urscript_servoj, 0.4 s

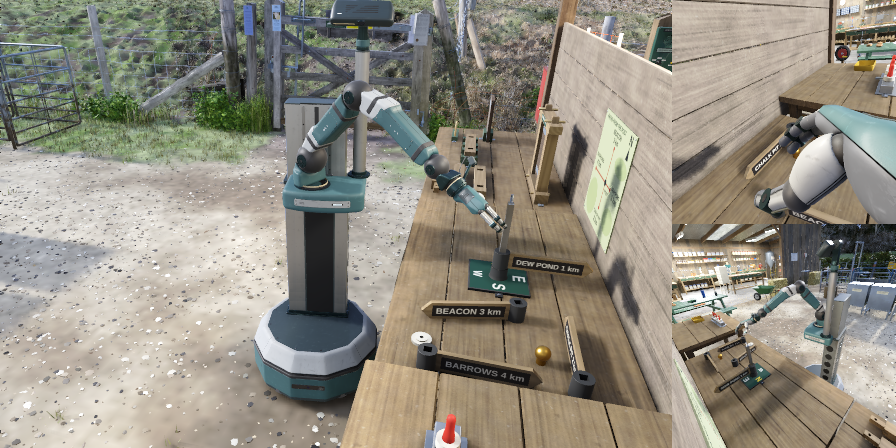R joints -52 34 90 -2 62, 479 600 302, -10 74 -66, 99 13 0, 62, tips 15 9 124, 21 85 125, 4 85 125. Torso joints 568. Base. Camera 1824 245 931, -89 -8 -44, -9 100 1
servoj([-0.9109, 0.5855, 1.5710, -0.0293, 1.0845])
rq_move(91)
set_thumb([0.015, 0.009, 0.124])
set_index([0.021, 0.085, 0.125])
set_middle([0.004, 0.085, 0.125])
set_torso([0.568])
set_base([0.000, 0.000, 0.0000])

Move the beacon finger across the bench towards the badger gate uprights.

servoj([-0.9007, 0.7767, 1.4812, -0.1312, 1.0835])
rq_move(138)
set_thumb([0.015, 0.018, 0.124])
set_index([0.021, 0.076, 0.126])
set_middle([0.004, 0.075, 0.126])
set_base([0.000, 0.000, -0.0005])
